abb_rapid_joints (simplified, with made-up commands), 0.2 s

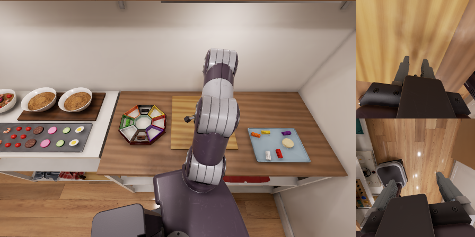R joints 39 28 9 99 0 44 -39, 381 -445 253, 0 0 -100, 0 -100 0, 94. L joints 68 28 41 104 -6 7 -74, 172 470 79, -1 1 -100, -22 -98 0, 30. Torso joints 759. Base. Head 78 56. Camera -44 70 843, 12 55 -83, 98 -21 0
T_ROB_R: MoveAbsJ [38.7,28.1,9.0,99.3,-0.1,43.6,-38.6], v10, fine, tool0;
T_ROB_R: g_MoveTo 94.0;
T_ROB_L: MoveAbsJ [67.7,27.7,41.3,104.1,-6.2,6.8,-74.2], v10, fine, tool0;
T_ROB_L: g_MoveTo 30.3;
Set_torso [759.4];
Set_base [0.0,0.0,0.0];
Set_head [78.0,56.0];

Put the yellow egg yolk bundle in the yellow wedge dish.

T_ROB_R: MoveAbsJ [38.7,28.1,9.0,99.3,0.0,43.7,-38.7], v10, fine, tool0;
T_ROB_L: MoveAbsJ [57.1,30.1,39.1,100.9,-1.1,9.8,-68.7], v400, fine, tool0;
Set_base [0.0,-0.1,0.0];
Set_head [77.9,56.0];
